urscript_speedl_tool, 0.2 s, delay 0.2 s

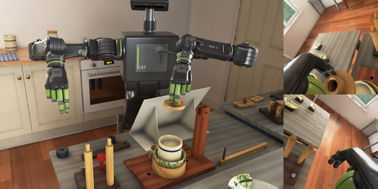R -277 384 835, -1 100 1, 31 1 -95, 72, tips 15 3 125, 24 90 126, 6 90 125, -10 40 66, -21 39 60. L 140 373 891, -1 100 0, 22 0 98, 36, tips 15 -17 124, 24 -68 126, 6 -69 125, -10 -43 55, -22 -42 51. Base. Camera 1483, 1 37 93, 100 -3 0

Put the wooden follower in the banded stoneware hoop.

speedl(in_tool([0.000, 0.000, 0.000, 0.00, 0.00, 0.00]), a=5) # right
rq_move(63) # right
set_thumb([0.000, 0.000, 0.000]) # right
set_index([0.000, 0.000, 0.000]) # right
set_middle([0.000, 0.000, 0.000]) # right
set_ring([0.000, 0.000, 0.000]) # right
set_little([0.000, 0.000, 0.000]) # right
speedl(in_tool([-0.003, 0.001, 0.230, 0.00, 0.00, -0.37]), a=5) # left
rq_move(199) # left
set_thumb([0.000, 0.000, 0.000]) # left
set_index([0.000, 0.000, 0.000]) # left
set_middle([0.000, 0.000, 0.000]) # left
set_ring([0.000, 0.000, 0.000]) # left
set_little([0.000, 0.000, 0.000]) # left
set_base([0.000, 0.000, 0.00])
